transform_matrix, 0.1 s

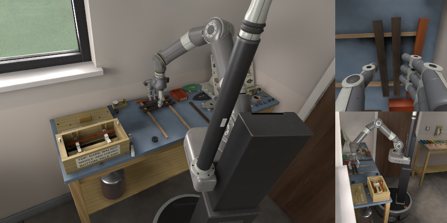R 581 252 59, 0 0 -100, 95 30 0, 55, tips 0 -45 185, 30 33 184, 0 33 185, -30 33 185. Base. Camera -500 416 866, 75 -17 -63, -13 -99 11
matrix: -0.304 0.953 -0.003 0.581 0.953 0.304 0.000 0.252 0.001 -0.003 -1.000 0.059; gripper: 0.055; thumb: 0.000 -0.045 0.185; index: 0.030 0.033 0.184; middle: 0.000 0.033 0.185; ring: -0.030 0.033 0.185
base: 0.000 0.000 0.000

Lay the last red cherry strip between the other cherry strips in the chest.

gripper: 0.034; thumb: 0.000 -0.031 0.182; index: 0.030 0.023 0.181; middle: 0.000 0.024 0.182; ring: -0.030 0.024 0.182
